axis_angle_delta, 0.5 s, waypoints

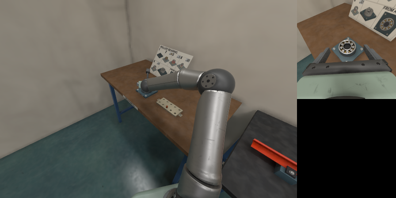R 739 20 126, 86 -12 -50, -15 -99 0, 110. Base. Head -10 40. Camera 16 135 592, 75 -13 -64, -18 -98 0

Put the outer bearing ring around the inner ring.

done
